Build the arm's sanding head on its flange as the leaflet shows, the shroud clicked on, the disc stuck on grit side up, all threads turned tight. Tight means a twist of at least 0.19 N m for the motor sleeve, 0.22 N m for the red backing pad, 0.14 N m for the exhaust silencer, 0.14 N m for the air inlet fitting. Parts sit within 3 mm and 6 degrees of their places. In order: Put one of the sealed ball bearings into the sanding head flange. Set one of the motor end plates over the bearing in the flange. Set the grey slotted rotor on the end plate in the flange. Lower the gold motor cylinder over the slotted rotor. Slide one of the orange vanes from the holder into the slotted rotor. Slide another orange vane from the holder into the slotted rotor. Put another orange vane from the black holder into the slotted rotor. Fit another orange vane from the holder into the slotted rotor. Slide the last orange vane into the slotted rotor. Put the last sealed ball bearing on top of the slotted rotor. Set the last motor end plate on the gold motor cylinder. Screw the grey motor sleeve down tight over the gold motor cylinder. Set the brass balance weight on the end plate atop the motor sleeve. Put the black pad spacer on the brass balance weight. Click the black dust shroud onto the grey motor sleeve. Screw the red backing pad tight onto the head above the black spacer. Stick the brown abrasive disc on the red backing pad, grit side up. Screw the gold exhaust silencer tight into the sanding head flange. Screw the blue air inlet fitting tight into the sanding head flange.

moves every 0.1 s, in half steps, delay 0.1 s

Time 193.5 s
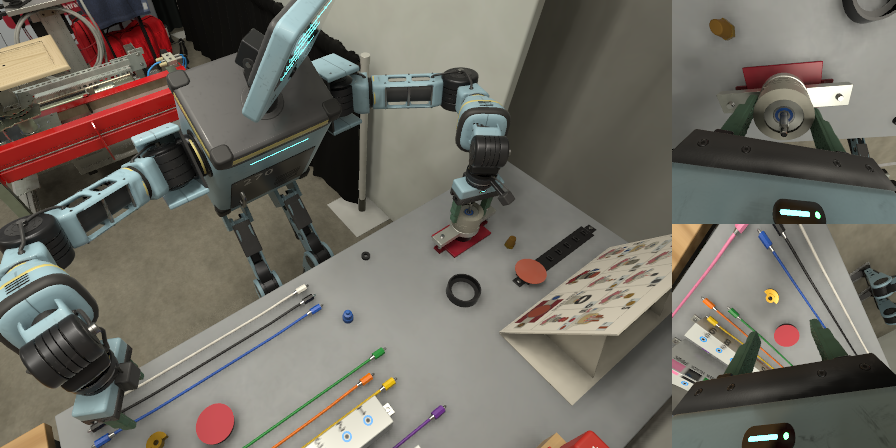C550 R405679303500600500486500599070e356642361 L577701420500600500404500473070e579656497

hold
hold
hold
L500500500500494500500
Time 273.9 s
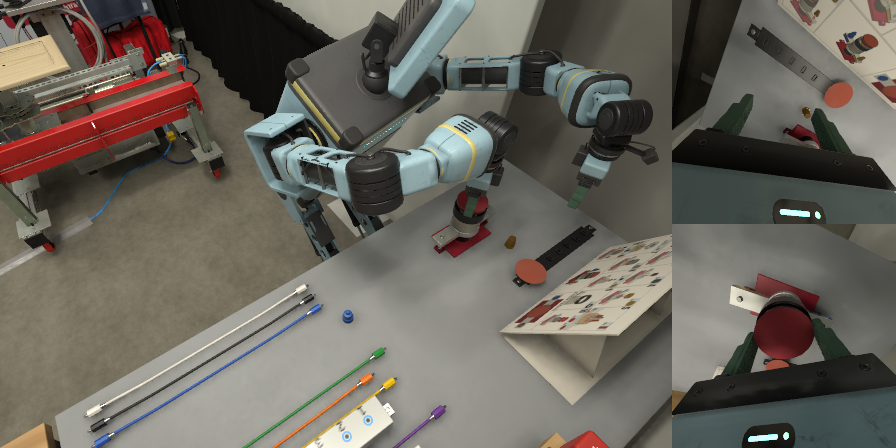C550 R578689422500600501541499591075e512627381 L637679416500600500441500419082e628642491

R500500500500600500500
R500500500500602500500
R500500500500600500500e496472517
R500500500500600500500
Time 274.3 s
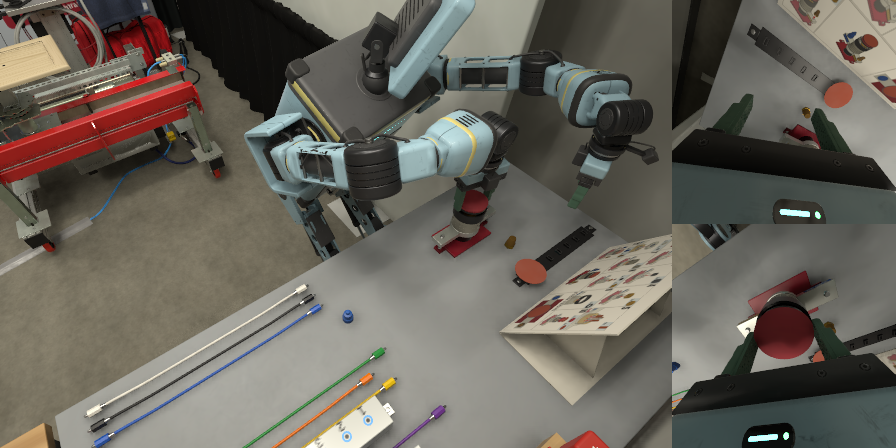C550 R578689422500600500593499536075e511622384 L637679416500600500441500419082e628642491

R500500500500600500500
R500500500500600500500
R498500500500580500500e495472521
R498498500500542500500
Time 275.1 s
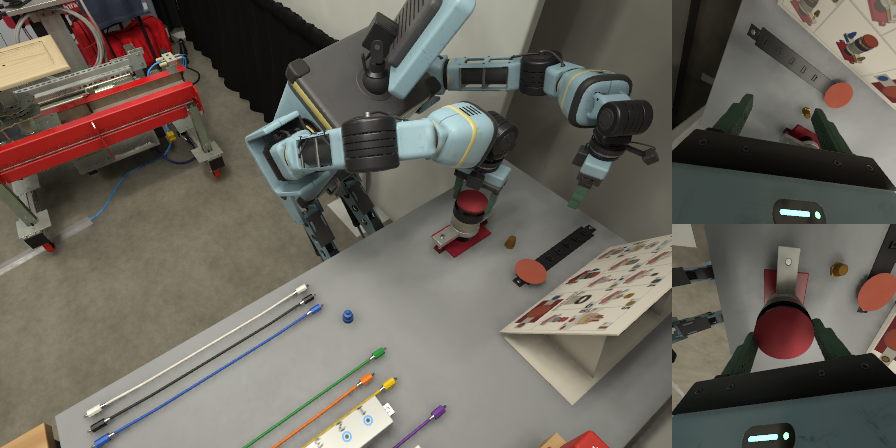C550 R578689422500600500578500438075e510614390 L637679416500600500441500419082e628642491

hold
hold
R502500500500498500500
R502500500500478500500
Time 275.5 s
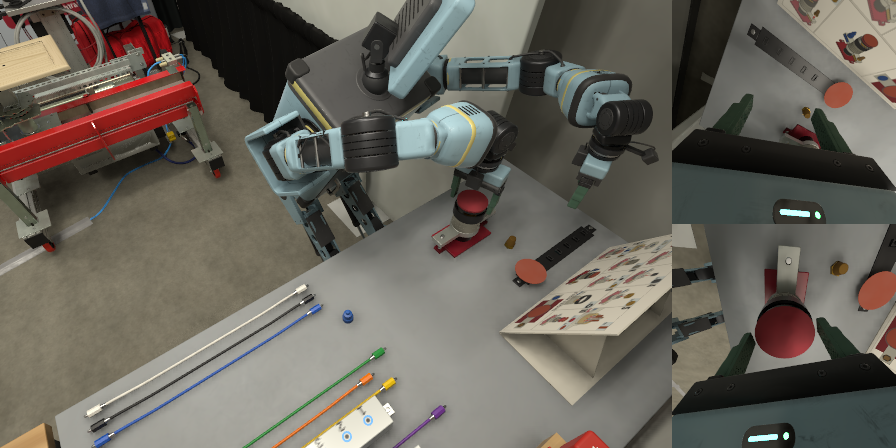C550 R578689422500600500578500437087e510614390 L637679416500600500441500419082e628642491

R500502500500454500500
R500500498500442500500
R500500498500444500500
R500500500500464500500
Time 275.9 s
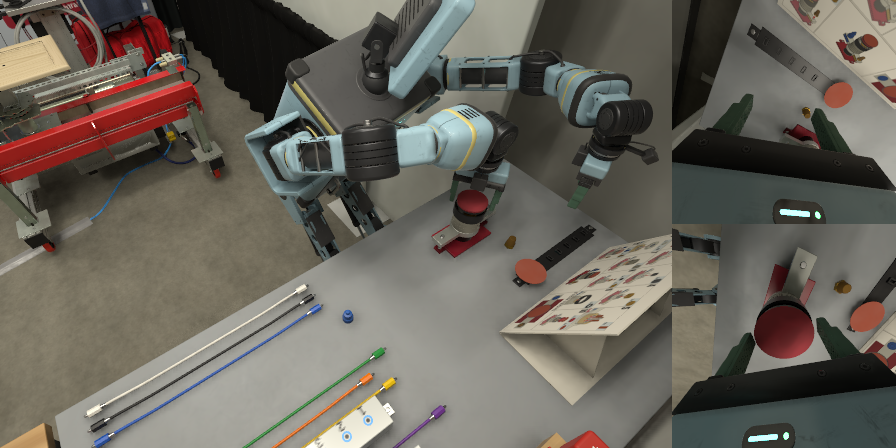C550 R578689421500600500595500468087e510617388 L637679416500600500441500419082e628642491

hold
hold
R500500500500500500460
R500500500500500500460
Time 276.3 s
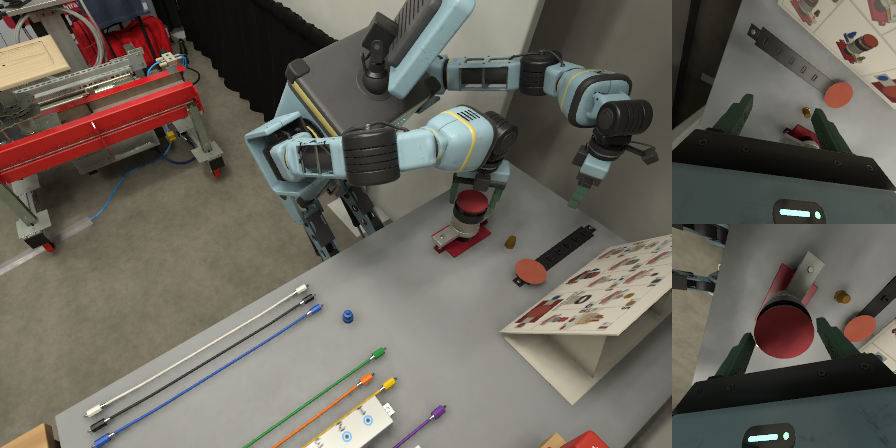C550 R578689422500600500597500477087e510618387 L637679416500600500441500419082e628642491

R500500500500500500460
R500500500500500500460
R500500500500504500490
R500500500500522500490
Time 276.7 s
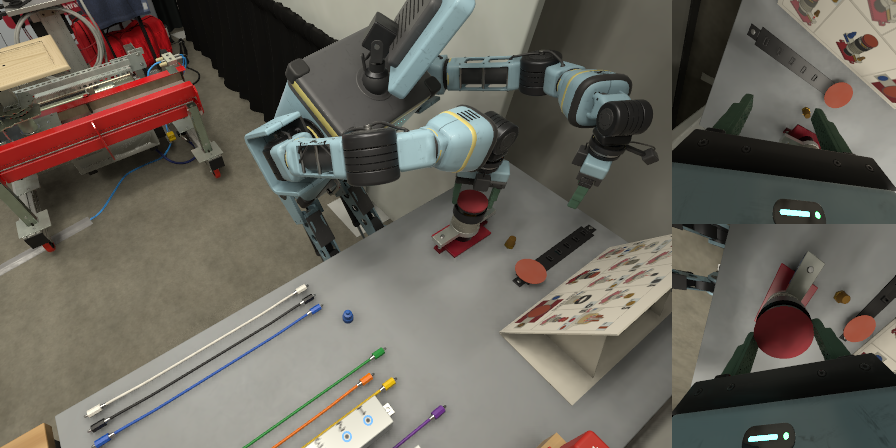C550 R578689422500600500597500477074e510618387 L637679416500600500441500419082e628642491

R500500500500544500490
R500500500500556500500
R500500500500558500500
R500500500500540500500
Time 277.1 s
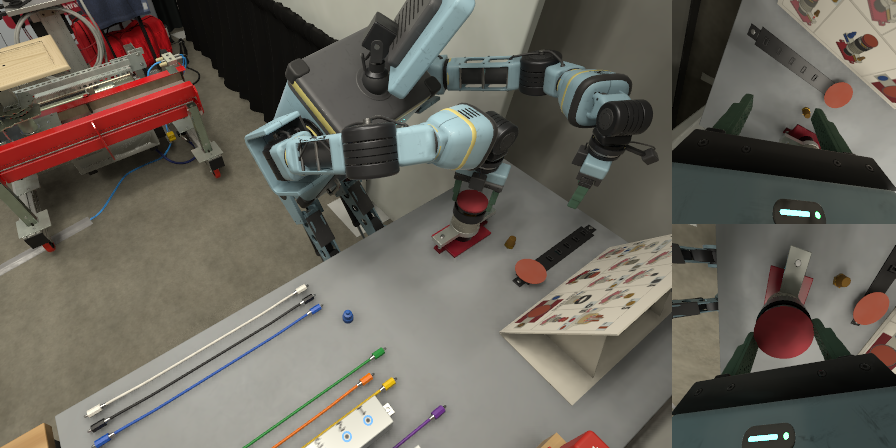C550 R578689422501600500586500449074e510616388 L637679416500600500441500419082e628642491

hold
hold
R500500500500506500512
hold
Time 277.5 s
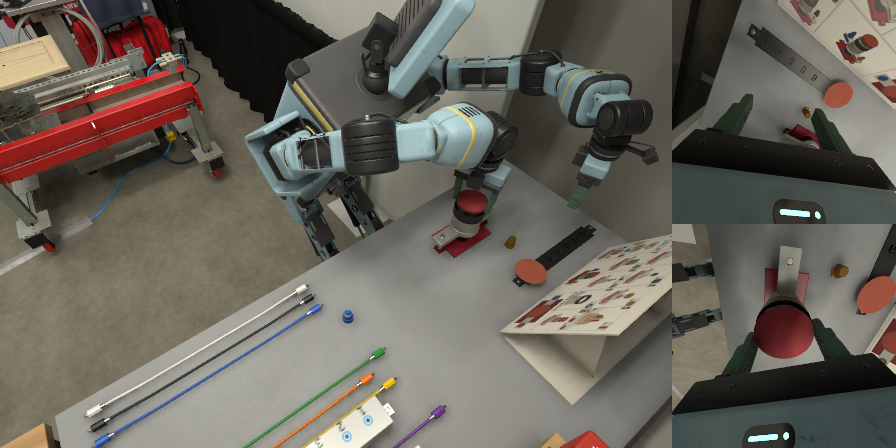C550 R578689422500600500580500440075e510615389 L637679416500600500441500419082e628642491

hold
hold
R498496500
R493472497
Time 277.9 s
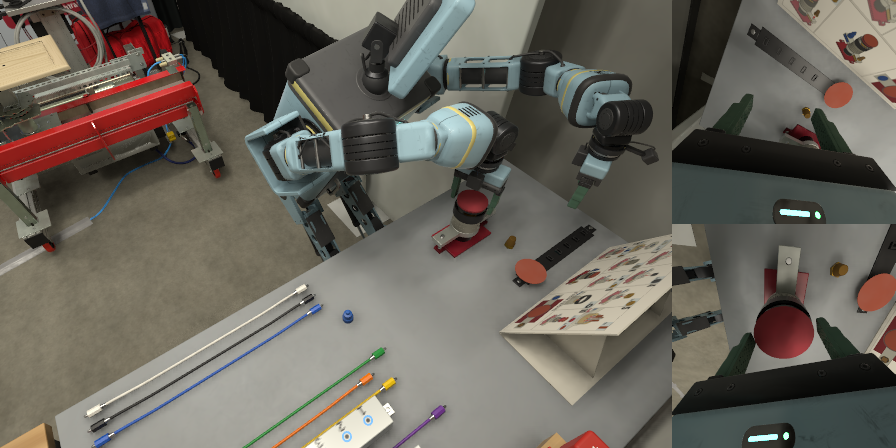C550 R578689421500600500579500439086e510615389 L637679416500600500441500419082e628642491

R486446488 L498502498500498500511
R460456466 L485520482500490500500
R431482444 L468542462500482500500
R416496430e414510438 L455558446500474500500
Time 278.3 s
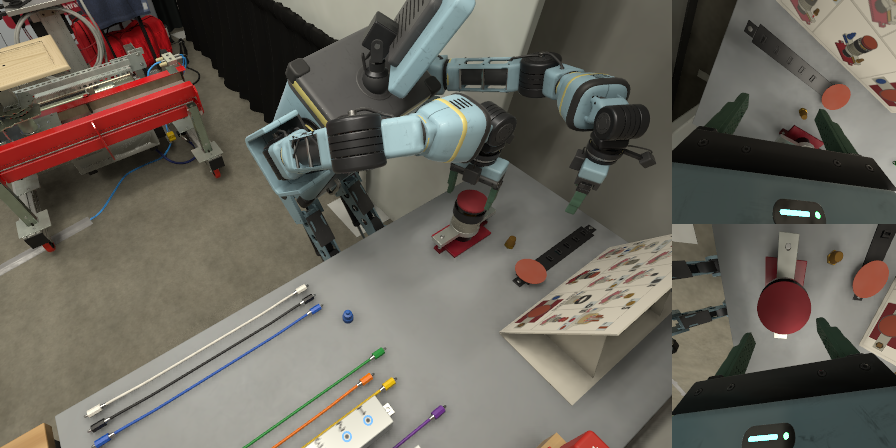C550 R572681416501600500579499438086e503611387 L635682414500600500446500416093e627642490

R414498430e413530432 L450566439500470500500
R416500430500500502500e411540437 L448570437500468500500
R416500430e409544445 L446570438500468500500
R417498432e406546454 L446568438498468500500
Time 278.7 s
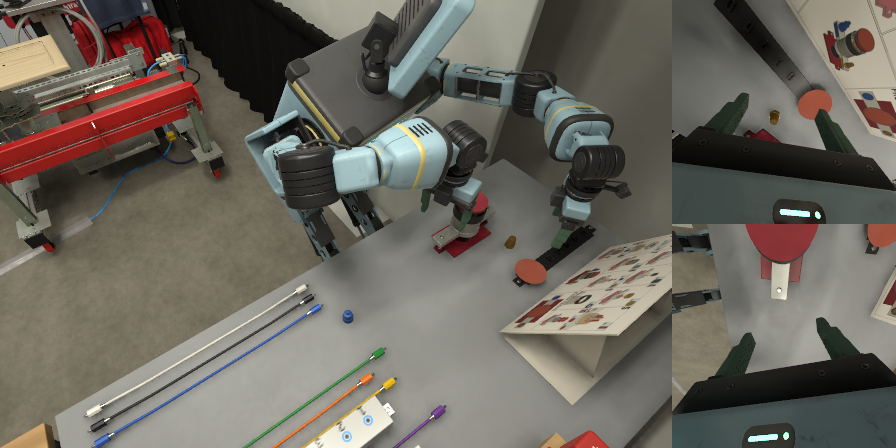C550 R553680401501600500579500438086e483616373 L624697401500600501466500406093e622649479

R417498432e405548462 L448566441498470500500
R416498430e406552470 L460554451500476500500
R416498430 L472536466500482500500
R417500432 L485520482498490500500
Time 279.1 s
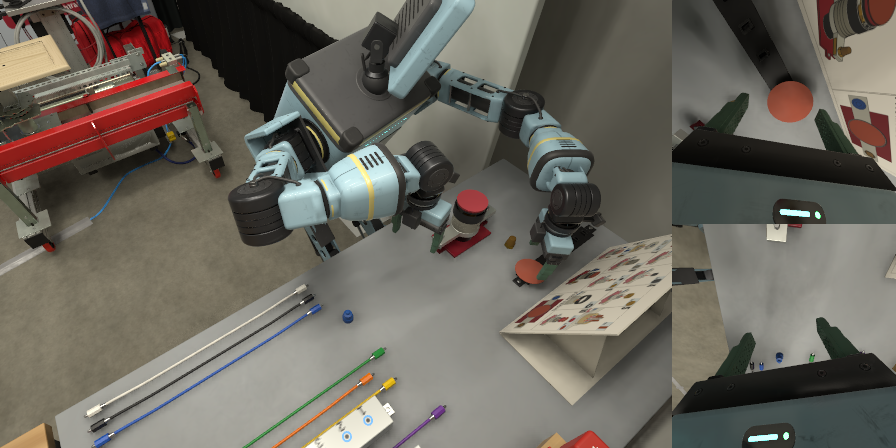C550 R537679387501600500579500438086e462627365 L614709390499600501485500401093e613656467

R417498432 L495508495
R419498434 L500502498
R421498435
R435498445
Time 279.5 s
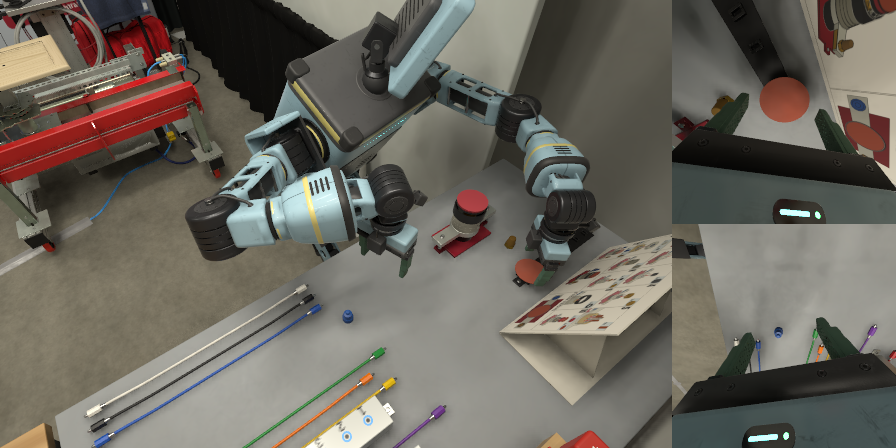C550 R516679370501600500579500438086e442636364 L612712387499600500489500401093e610658465

R453498459
R477500479
R493500493
R500500500
